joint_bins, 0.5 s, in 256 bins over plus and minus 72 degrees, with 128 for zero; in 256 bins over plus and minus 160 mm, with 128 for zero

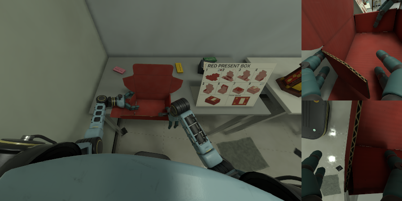R joints 4 9 -33 108 7 -98 20, 392 -83 805, 16 4 -99, 95 26 16, 112, tips 19 -63 131, 19 68 129, -19 62 131, -19 -63 131. L joints 7 6 17 69 79 -84 -21, 484 168 819, 35 -90 -27, -93 -31 -18, 90, tips 19 53 131, 19 -53 131, -19 -53 131, -19 55 131. Torso joints 746. Base. Head 8 58. Camera 117 9 1432, 53 8 -85, 14 -99 0

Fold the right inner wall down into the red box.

137 124 111 120 103 113 138 222 128 128 128 128 125 129 128 130 127 128 128 128 128 128 128 128 128 128 128 202 128 128 128 128 128 128 128 128 128 128 127 128 128 128 128 128 128 128
